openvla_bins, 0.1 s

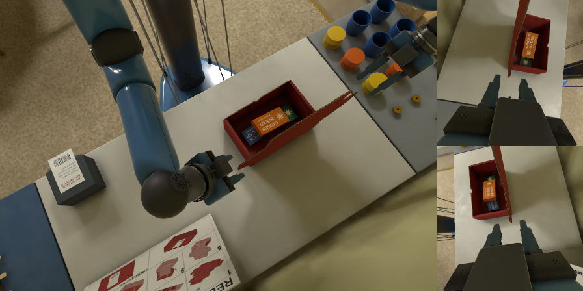R 30 55 583, 51 -9 86, 53 82 -22, 40. L 380 -157 631, -48 49 73, -53 -82 21, 40. Base. Camera 804, -3 -26 -96

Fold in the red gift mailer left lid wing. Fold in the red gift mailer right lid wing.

128 128 128 128 128 128 108 128 128 128 128 128 128 109 128 128 128
